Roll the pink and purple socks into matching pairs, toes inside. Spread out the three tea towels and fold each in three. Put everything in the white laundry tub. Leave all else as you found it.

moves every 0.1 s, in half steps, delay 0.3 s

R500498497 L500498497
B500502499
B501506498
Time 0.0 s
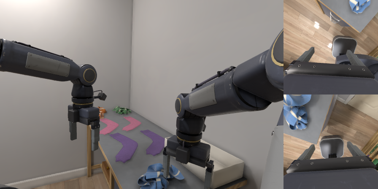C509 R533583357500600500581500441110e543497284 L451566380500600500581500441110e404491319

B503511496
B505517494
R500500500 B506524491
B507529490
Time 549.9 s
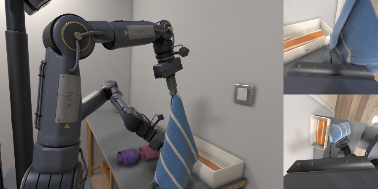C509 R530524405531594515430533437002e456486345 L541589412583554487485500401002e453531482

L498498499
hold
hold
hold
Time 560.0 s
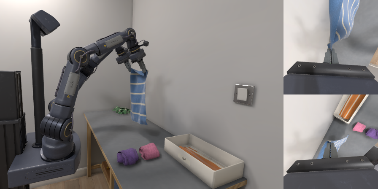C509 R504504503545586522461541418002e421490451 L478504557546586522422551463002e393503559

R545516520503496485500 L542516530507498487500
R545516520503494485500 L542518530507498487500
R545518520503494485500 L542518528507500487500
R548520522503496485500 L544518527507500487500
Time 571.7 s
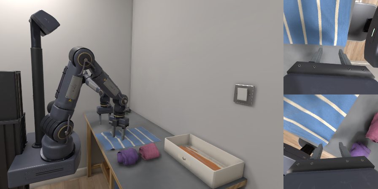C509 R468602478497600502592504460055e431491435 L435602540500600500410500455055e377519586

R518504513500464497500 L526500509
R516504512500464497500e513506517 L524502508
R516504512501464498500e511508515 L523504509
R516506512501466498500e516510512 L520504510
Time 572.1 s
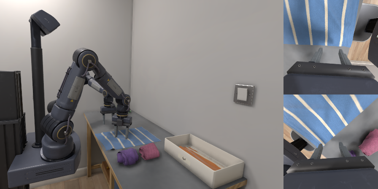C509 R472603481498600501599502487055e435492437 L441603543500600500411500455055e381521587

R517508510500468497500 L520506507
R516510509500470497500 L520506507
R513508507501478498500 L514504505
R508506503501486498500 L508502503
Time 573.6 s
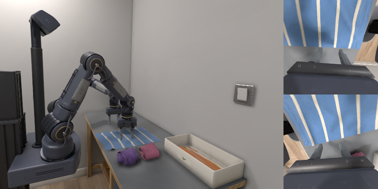C509 R479606485500600501596499529055e440495441 L449605546500600500411500455055e386525587

R494514501500490500500 L491516491
R489528505500480500500 L486534485498498499500
R490534503497478500500 L487540488e507520510
R493534503498480499500 L490542493500498500500
R497538500500486500500 L496542495
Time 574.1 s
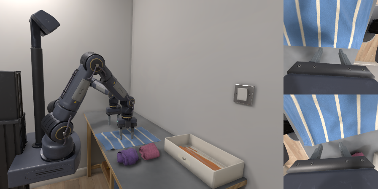C509 R478608486500600501594500534055e441496442 L448607545500600500411500455055e386526588

R498538499 L500538497
R498524499500498500500 L500524500
R498508499
hold
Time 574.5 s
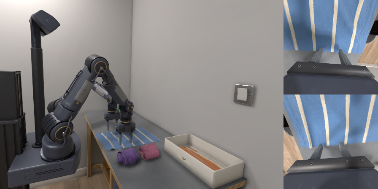C509 R477617486500600500589500545055e446499446 L446617544500600500411500454055e389530589

R498498499 L498498499
hold
hold
R498500499 L498500499
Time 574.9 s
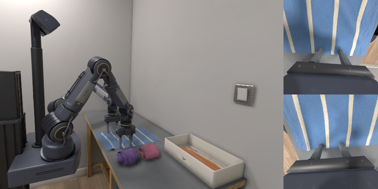C509 R477619486500600499589500546055e446500447 L446619544500600500411500454055e390531589

R498502499 L498502499
R498504499 L498504499
R498504499 L498504499
R500504497 L498502499
L498502499
hold
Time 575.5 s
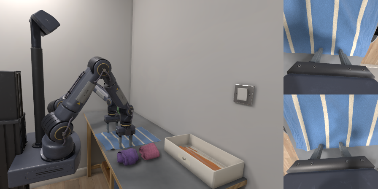C509 R477620486500600500589500546055e447500447 L446620544500600500411500454055e390531589

hold
R498502499500500500490 L498502499500500500490
R498504499500500500490 L498504499500500500490
R500504497500500500490 L498504499500500500490
hold
R498504499500500500490 L498502499500500500490
R498502499500500500490 L498504499500500500490
R498504499500500500490 L498504499500500500490
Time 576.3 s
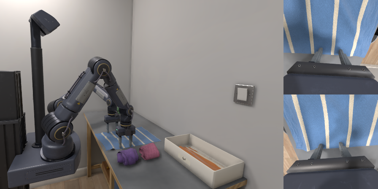C509 R477620486500600500589500546046e447500447 L446620544500600500411500454045e390531589

R498504499500500500490 L498502499500500500490
R498504499500500500490
R498504499500500500490 L500504500500500500490
R498502499500500500490 L500504500500500500490
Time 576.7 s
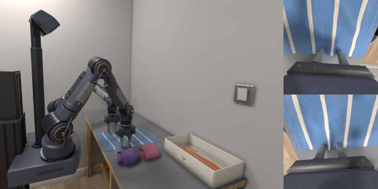C509 R477620486500600500589500546036e447500447 L446620544500600500411500454040e390531589

R498504499500500500490 L498504499500500500490
R498504499500500500490
R500504497500500500492 L498502499500500500490
R500504497500500500492 L498504499500500500490
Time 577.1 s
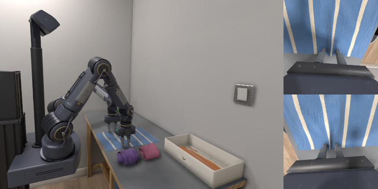C509 R477620486500600500589500546019e447500447 L446620544500600500411500454030e390531589

L498504499500500500490
R497504498500500500495
hold
L498504499500500500492
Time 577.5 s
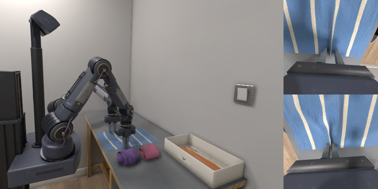C509 R477620486500600500589500546007e447500447 L446620544500600500411500454026e390531589

L498504499500500500492
L498504499500500500492
hold
hold
L498502499500500500495
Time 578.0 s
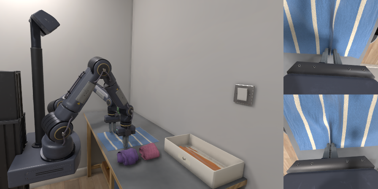C509 R477620486500600500589500546002e447500447 L446620544500600500411500454016e390531589

hold
L498504499
hold
hold
hold
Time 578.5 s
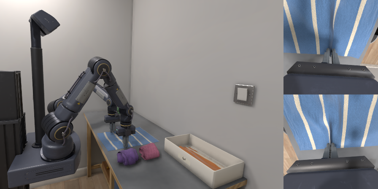C509 R477620486500600500589500546002e447500447 L446620544500600500411500454003e390531589

hold
hold
hold
hold
L498506499
L498504499
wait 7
R503498500 L502498501
R506492502 L506492505
R513482507 L513482507
R517472507 L519472508
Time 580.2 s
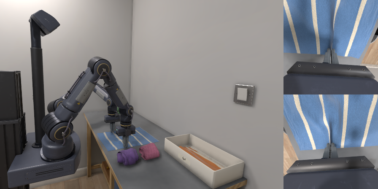C509 R477619486500600500589500546002e447500447 L446619544500600500411500454003e390531589

R522466511 L522466511500498500500
R523466512 L523464512
R525466510 L525464513
R526466512 L527466514
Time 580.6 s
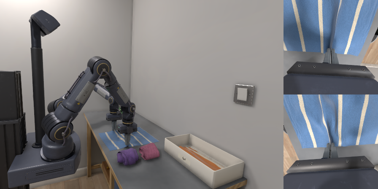C509 R481614488500600500589500546002e446500446 L450614546500600500411500454003e390529588

R525466513 L527466514
R527464514 L527464514
R527466514 L526466512e510504497
R527466514 L528466513
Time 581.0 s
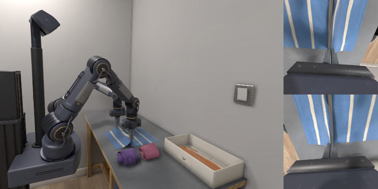C509 R487607491500600500589500546002e446499445 L456607549500600500411500454003e391528587

R528468513 L528470516
R529468514 L528468516
R531470515 L528468516
R531470515 L530470517501500498500
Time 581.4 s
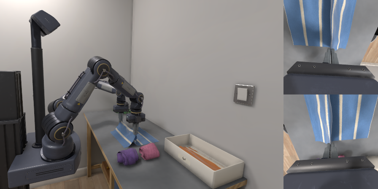C509 R493600494500600500589500546002e447500445 L463600553500600499411500454003e393528586

R531470515 L533470516
R533470516501500498500 L533470516501500498500
R533476516 L532476518
R533484516501500498500 L532484518502500497500
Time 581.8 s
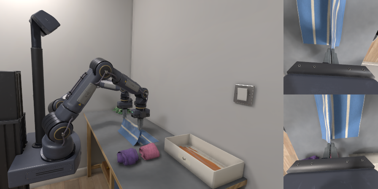C509 R500593498500600500589500546002e449502447 L470593556500600500411500454003e396528583

R533500516502500497500 L533498516
R531514515 L531512515502500497500e523524499
R529526514501500496500 L528528516502500497500
R527536514501500496500 L527536514501500496500
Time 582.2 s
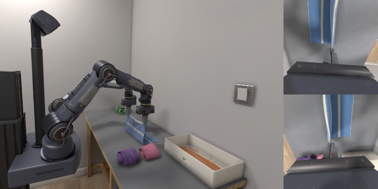C509 R508590502501600501589498546002e453505451 L477590560502600501411502454003e401529581

R525538513502500497500 L526538512501500496500
R525538513502500497500 L525538513502500497500
R525536513502500497500 L525536513504500495500
R523536512502500497500 L523536512
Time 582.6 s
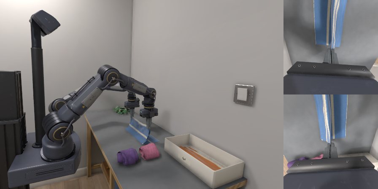C509 R514597505503600502589496546002e457511455 L483597564504600501411504454003e405534582

R522536511502500497500 L522536511502500497500
R522536511501500496500 L522536511502500497500
R522538511501500496500 L522536511501500496500
R520538510 L522536511
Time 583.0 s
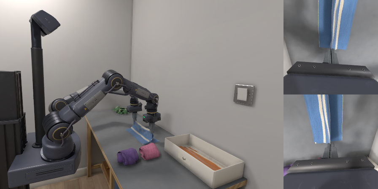C509 R520605508505600503589494546002e461517458 L489606566506600503411507454003e409539581

R519534508 L519534508501500498500e520534497
R516530509 L514532508
R511522505501500498500 L510522507
R508514503 L508514503
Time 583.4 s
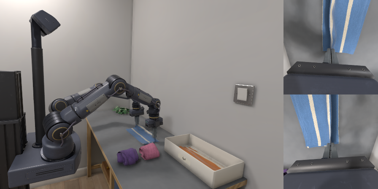C509 R525614510507600503589492546002e465524462 L494614569507600503412508454003e413545580

R503508500 L503508500
hold
R497502498
hold
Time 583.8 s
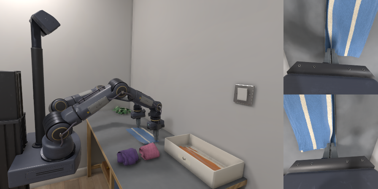C509 R527617512508600504588491546002e467527463 L496617570508600504412509454003e414548580

R497500498
hold
R504498501500500500540 L504500501500500500540
R517498507500500500540 L517498507500500500540
R523498512500500500540 L522498511500500500540
R519498511500500500540 L519496511500500500538
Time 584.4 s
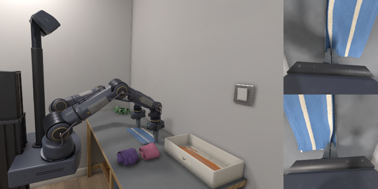C509 R527618512508600504588491546002e467527464 L496618570508600504412509454003e415548580

R511496505501500498540 L511496505
R503496502501500498527 L503496502
hold
hold
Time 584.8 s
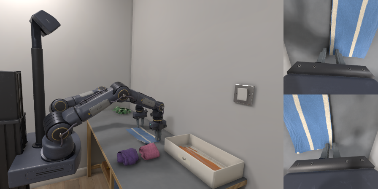C509 R531618514507600503589492546027e469532466 L500617572507600503412508454044e418550577

hold
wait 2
R503490500 L503490500
R503478500502500501500 L503478500501500498500
R497464498 L497462498
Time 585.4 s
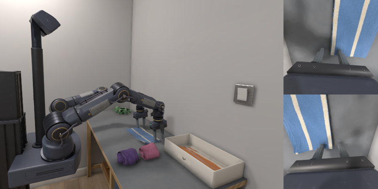C509 R531617514508600504588491546047e469532466 L501617572507600503412508454046e418550577

R487454493 L487454493
R477464491499498502500 L478466489500500503500
R471486486498498503500 L471486486499500504500
R466498483498500503500 L466498483498500503500e483496517
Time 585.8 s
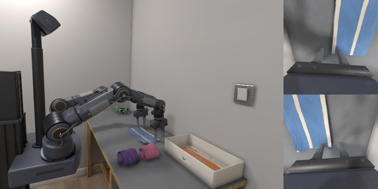C509 R532612514507600504589491546047e468529464 L501612572508600504412509454046e417546576

R458498480496502505500 L459500478496500505500
R449500478498500506500 L452500475496500505500
R443502476498500506500e479464488 L447500471496500505500
R438502473496500505500 L442502468498500506500
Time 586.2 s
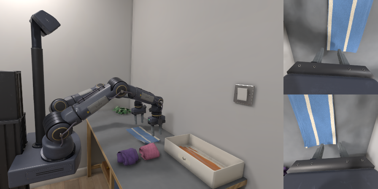C509 R525609511505600503589494546047e465522461 L494609569506600503411506454046e413544579

R438502473498500503500 L442502468
R449504478499500504500 L451502472498500503500e475492514
R465502484 L464502481
R481500492499500502500 L483502490
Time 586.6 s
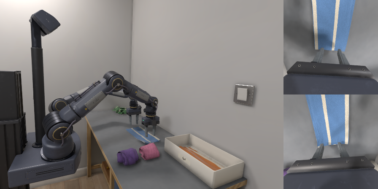C509 R513609506501600501589498546047e459514457 L483609563502600501411502454046e406538583

L494498495499500502500
L498498499
hold
R498500499 L498500499
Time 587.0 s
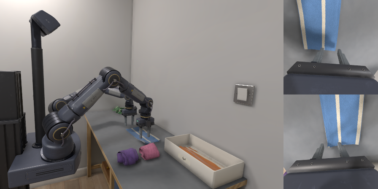C509 R506610503500600500589500546047e457511456 L477610560501600500411501454046e403538585

R500510500500496500500 L495508496500498500500
R502520501500494500500 L493520493
R500524500500494500500 L493524493500498500500
R498524499500494500500 L495524496
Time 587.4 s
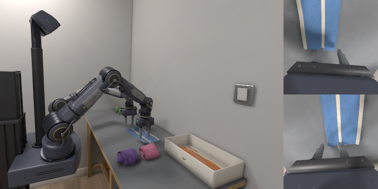C509 R506610503500600500589500547047e458512456 L477610560500600500411500454046e403538585

R497524500 L497524498
R499524502 L498524499
R498514499 L498514499
R498504499
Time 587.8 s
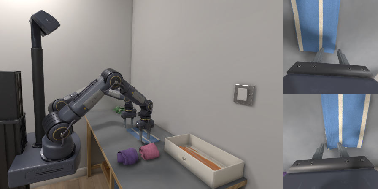C509 R507616503500600500586500551047e460515457 L476616559500600500412500453046e404540585

R498498499
L498498499
hold
R498500499 L498502499
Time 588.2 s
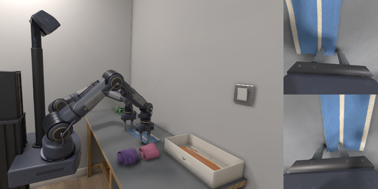C509 R507619503500600500586500551047e461516458 L475619559500600500412500453046e404541586

R498504499 L498504499
R498506499 L498504499
R498506499 L498506499
hold
hold
